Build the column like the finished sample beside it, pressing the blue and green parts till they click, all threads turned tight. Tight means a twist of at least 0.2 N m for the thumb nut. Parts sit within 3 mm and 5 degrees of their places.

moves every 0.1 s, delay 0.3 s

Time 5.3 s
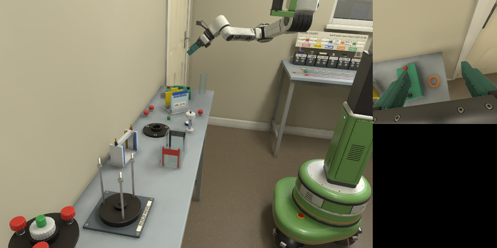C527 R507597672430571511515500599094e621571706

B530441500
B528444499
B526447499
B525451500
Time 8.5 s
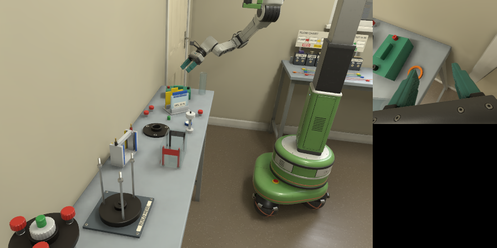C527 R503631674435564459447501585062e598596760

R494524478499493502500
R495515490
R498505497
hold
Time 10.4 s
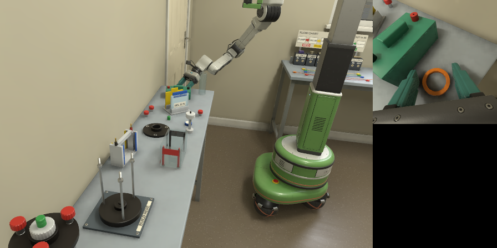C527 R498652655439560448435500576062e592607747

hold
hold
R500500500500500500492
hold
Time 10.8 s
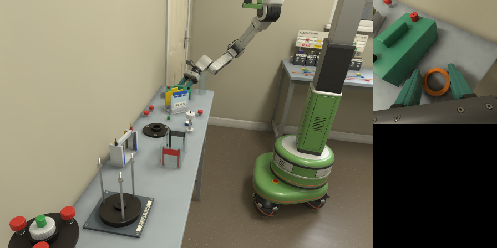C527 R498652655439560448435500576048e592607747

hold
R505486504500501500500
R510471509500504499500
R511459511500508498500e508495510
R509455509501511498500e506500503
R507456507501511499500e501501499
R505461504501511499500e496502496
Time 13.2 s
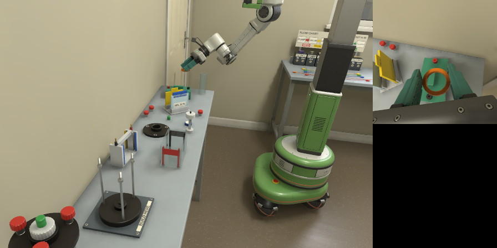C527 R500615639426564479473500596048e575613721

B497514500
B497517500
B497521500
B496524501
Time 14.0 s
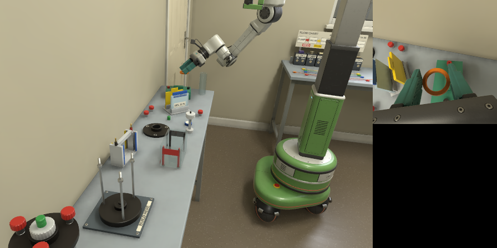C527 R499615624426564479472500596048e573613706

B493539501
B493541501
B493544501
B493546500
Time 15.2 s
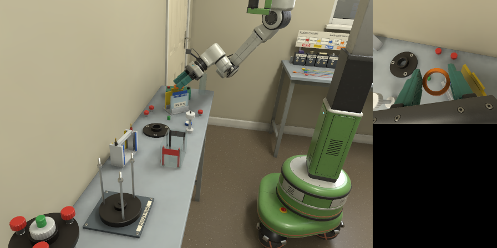C527 R492615563426564478472500596048e566613645

B491557501
B491557501
B490557501
B490556501
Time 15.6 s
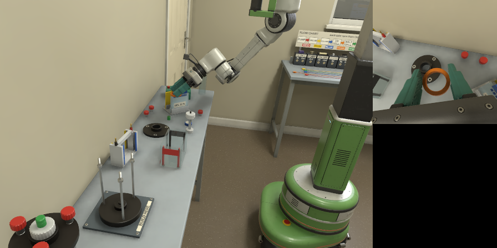C527 R490615537426564478471500596048e563613620

B491555500
B491555500
B491554501
B491553501
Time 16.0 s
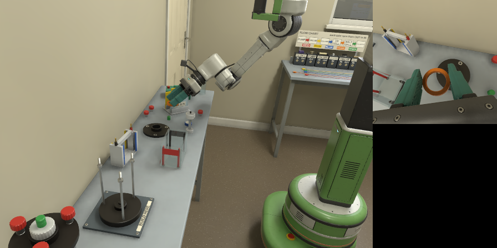C527 R487615511426564478471500596048e561613595

B492551501
B492549501
B492547501
B492545501
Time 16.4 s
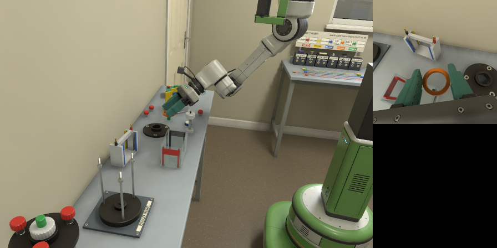C527 R485615487426564478471500596048e558613571

B493543501
B493541500
B494539500
B494536501
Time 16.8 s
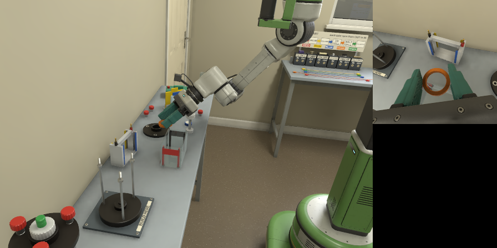C527 R483615466426564477471500596048e556613550

B495532501
B495529500
B495526500
B496523501
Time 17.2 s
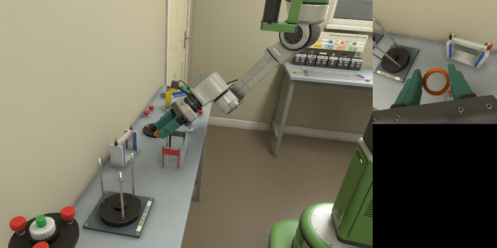C527 R482615450426564477471500596048e554613534

B497520501
B498517500
B498513500
B498509500
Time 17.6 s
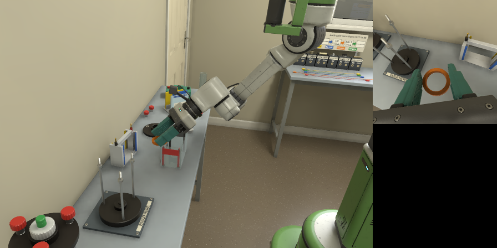C527 R481615439426564477470500596048e553613523

B499506500
hold
hold
hold
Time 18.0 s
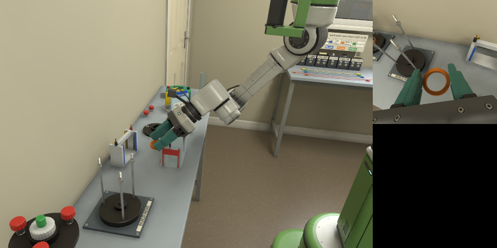C527 R480615435426564477471500596048e553613519

hold
hold
R501507487500504500500
R501514472500509500500
R502520461500512501500
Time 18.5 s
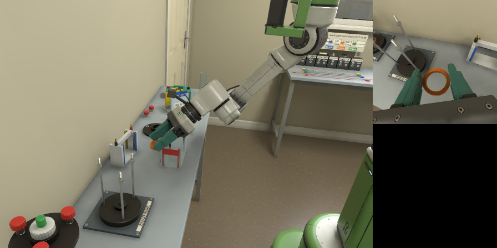C527 R480615435426564477470500596048e553613519

R503521459500513501500
R503522458500513501500
R503522458500513501500
R502522459500513502500
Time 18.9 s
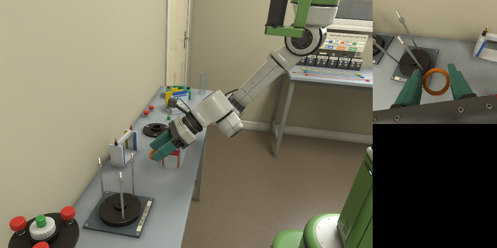C527 R481621423424563487483500599048e549615502

R500521461500512502500
R493520470500510502500
R486518481499509502500
R482515492499506501500
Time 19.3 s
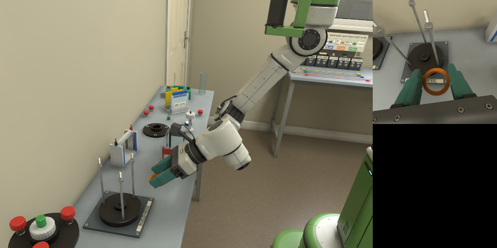C527 R483631406421562503503499600048e545613482

R482511498500504500500
R488506501500502500500
hold
hold
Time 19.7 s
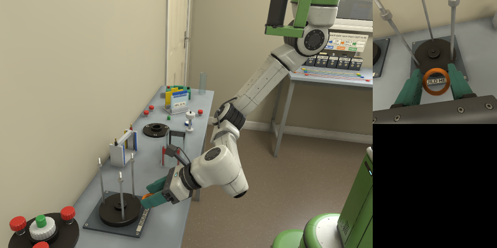C527 R477638399421560512515500599048e542609473

hold
hold
R492500502
R483500504
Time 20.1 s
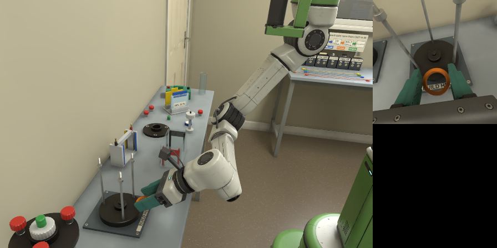C527 R475639399421560513516500599048e542609473

R479499505
R479499505
R479499504
R479500504
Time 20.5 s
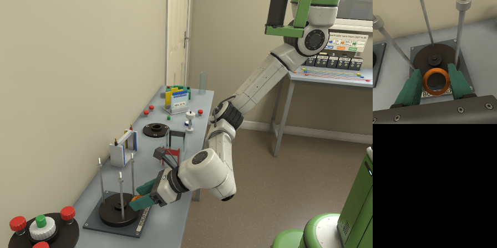C527 R469639400421560513516500599048e540608473

R481500504
R482501504
R487507503
R493512502
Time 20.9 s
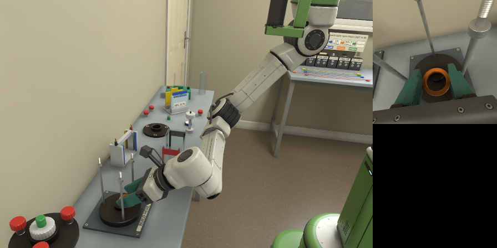C527 R461639401421560513516500599048e538605472

R498509500
R500503500
hold
hold
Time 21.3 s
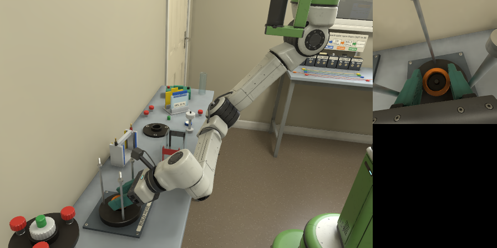C527 R457643402421560513516500599048e536604471

R500501500
R500503500
R500504500
R501504500
R501504500
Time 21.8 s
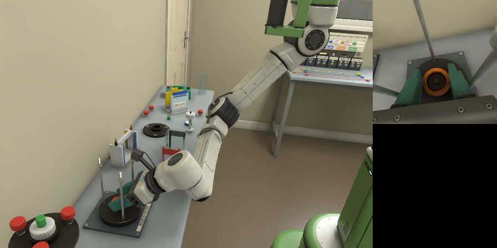C527 R457644402421560513516500599048e537604471

R501504500
R500504500
R500505500
R500504500
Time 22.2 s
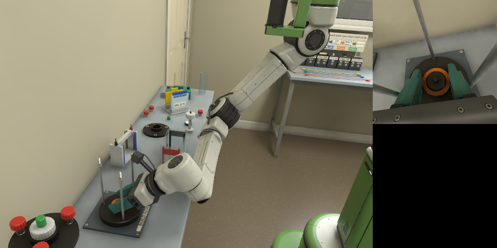C527 R457645402421560513516500599048e537605471

R500500500
hold
hold
hold
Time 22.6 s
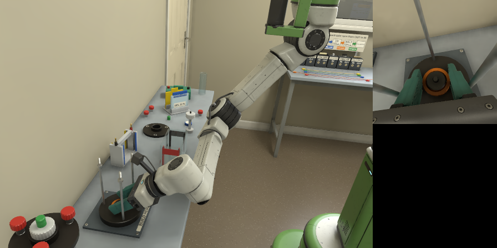C527 R457646402421560513516500599048e537605471

hold
hold
R500500500500500500510
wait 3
R500499500500500500503
hold
hold
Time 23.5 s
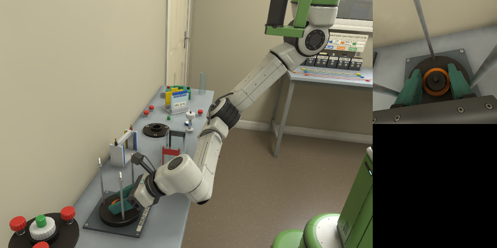C527 R457646402421560513516500599051e537605471

R515492497
R530484494
R538480492
R536478492
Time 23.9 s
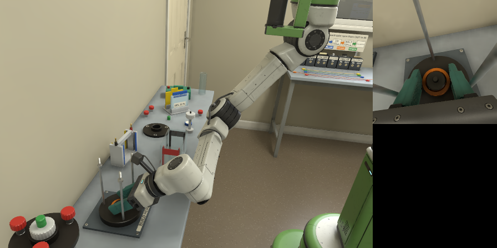C527 R458645402421560513516500599051e538605471

R527475495
R517469497
R512461501500499500500
R511457506500498500496
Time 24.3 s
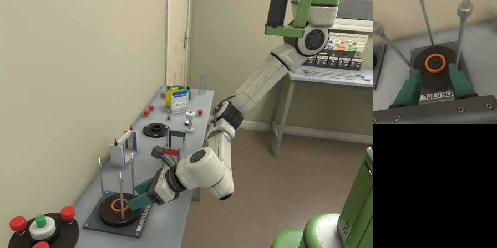C527 R472637399421560512515500599051e541608473

R508465518
R505478530500499500500
R502489543
R500496551500499500500
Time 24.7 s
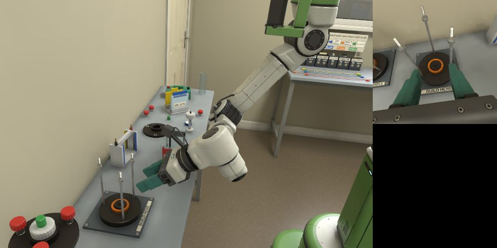C527 R477620402421560511513500599051e539608475

R499500555e520515544
R499500556501499500500
R499500557501499500500
R499500557500499500500
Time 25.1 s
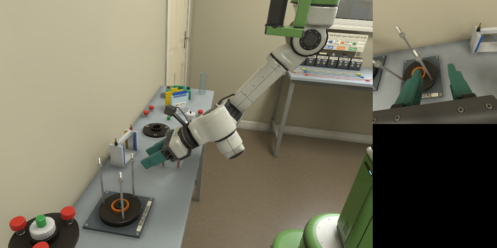C527 R476617422421560509512501599047e545613492

R500500557500499500500
R501500557500499500500
R504500556500499500500
R507500556501499500500
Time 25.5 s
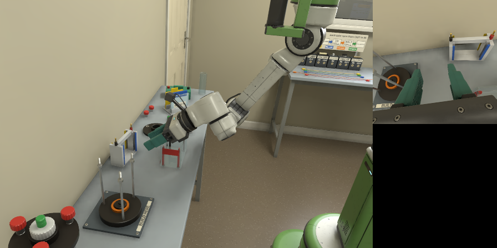C527 R475617446420560507509500600047e557619508

R513500555501499500500
R518500554500499500500
R523499552500499499500
R527500551500499499500
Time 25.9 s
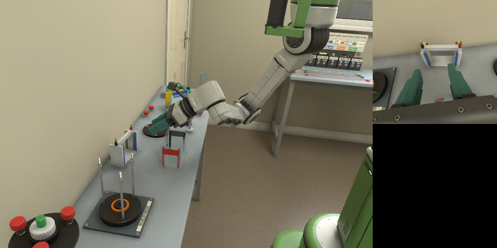C527 R477617469420560506507500600047e572621523

R530500549500499500500
R531501548500499500500e552475541
R531501548500499499500e555472535
R530500548500499499500e556469530
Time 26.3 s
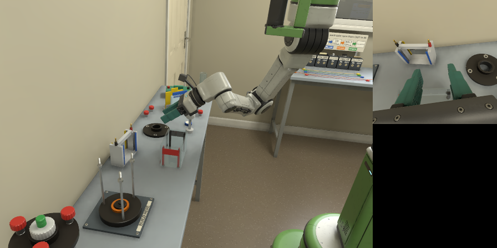C527 R487617491420560504505500600047e591615542

R530500548500499499500e557465526
R531500548500498500500e559460521
R531499548e558458515
R530500547500498500500e554457510
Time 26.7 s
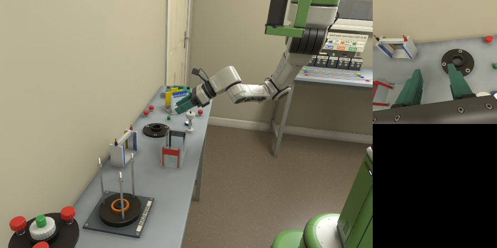C527 R499618512420560502503500600047e614602556

R528504546e548458505
R526510545501499499500e541463501
R520520537501499500500e529477496
R512531529500498500500e516494493
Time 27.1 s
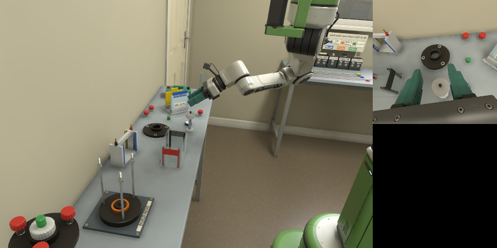C527 R511618532420560500501501600047e637584562

R503539518
R497541508
R494539502
R494534500
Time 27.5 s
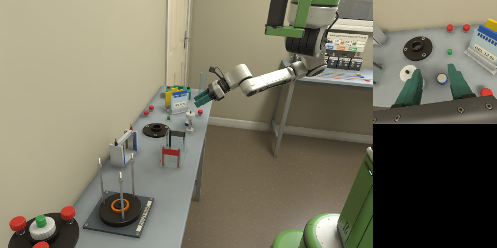C527 R516630545420560499499500600047e645580560

R495521500
hold
hold
hold
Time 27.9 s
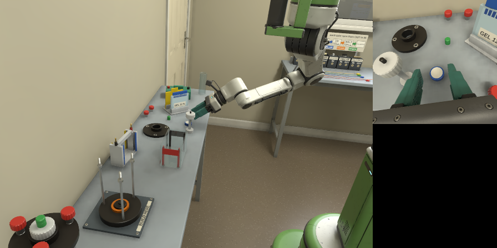C527 R514643545420560499499500600047e643587556

hold
R491510500
R483520501e483518496
R482522500e482519495
R488517500e487514495
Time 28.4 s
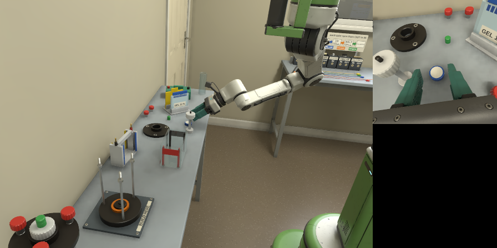C527 R513644546420560499499500600047e640590556

R494509500e493508497
R498503501e498503499
Re499501500
R499500501500500500460
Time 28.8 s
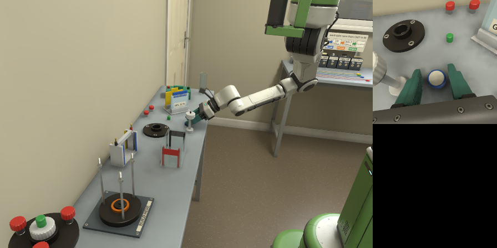C527 R507652545420560499499500600047e635595554

R499500500500500500460
R500500500500500500460
hold
R500500500500500500462
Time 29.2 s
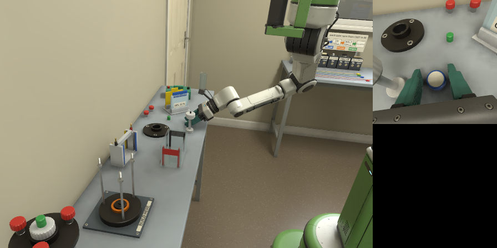C527 R506652545420560499499500600047e635596554

hold
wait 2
R506486500
R512470500e514481507
R514455500
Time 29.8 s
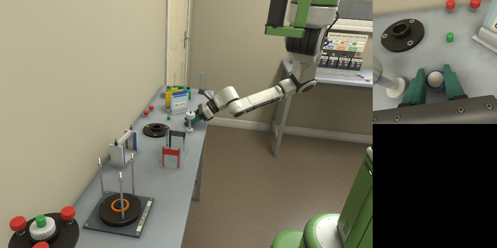C527 R506652545420560499499500600033e635596554

R510449499500501500500
R506447495500502500500
R502450489e503480512
R495460479500501500500e493496507
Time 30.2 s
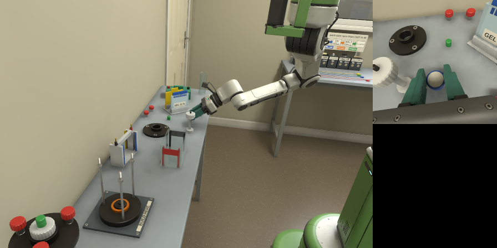C527 R511639546420560499499500600033e640585559

R487472470500502500500e480511505
R479484462e467526501
R475494457e458536496
R473499454500501500500
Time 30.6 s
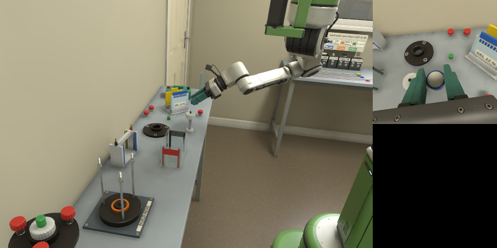C527 R511620539420560501501500600033e637582563

R472500452500502500500
R472499452e444539482
R472500452500502501500e445537476
R472500453e445533471
